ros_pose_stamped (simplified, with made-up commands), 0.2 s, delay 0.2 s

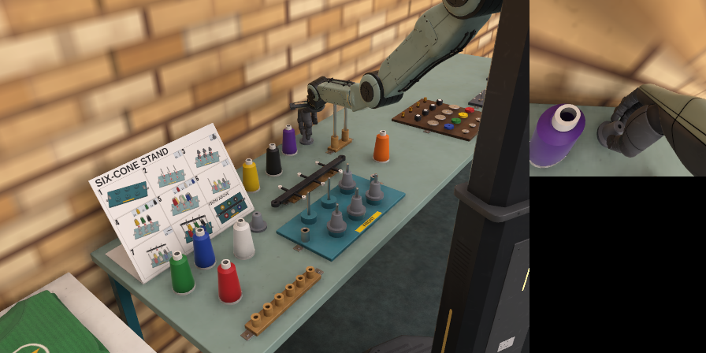R 815 27 861, 3 -1 -100, 98 -21 3, 26, tips 20 33 149, 31 79 150, 8 77 150, -13 49 80. Base. Camera -668 752 1667, 80 -29 -52, -38 -92 -7
pose: {position: {x: 0.8145, y: 0.0273, z: 0.8610}, orientation: {x: 0.779, y: 0.627, z: 0.008, w: 0.013}}
gripper: {position: 0.0259}
thumb: {thumb_x: 0.0198, thumb_y: 0.0330, thumb_z: 0.1485}
index: {index_x: 0.0306, index_y: 0.0786, index_z: 0.1498}
middle: {middle_x: 0.0083, middle_y: 0.0774, middle_z: 0.1500}
ring: {ring_x: -0.0134, ring_y: 0.0486, ring_z: 0.0798}
base: {forward: 0.0000, left: 0.0000, turn_left: 0.000}

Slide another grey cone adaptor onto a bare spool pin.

pose: {position: {x: 0.8145, y: 0.0273, z: 0.8610}, orientation: {x: 0.778, y: 0.628, z: 0.008, w: 0.013}}
gripper: {position: 0.0101}
thumb: {thumb_x: 0.0197, thumb_y: 0.0384, thumb_z: 0.1478}
index: {index_x: 0.0307, index_y: 0.0766, index_z: 0.1499}
middle: {middle_x: 0.0083, middle_y: 0.0733, middle_z: 0.1493}
ring: {ring_x: -0.0133, ring_y: 0.0484, ring_z: 0.0791}
base: {forward: -0.0001, left: 0.0000, turn_left: 0.000}
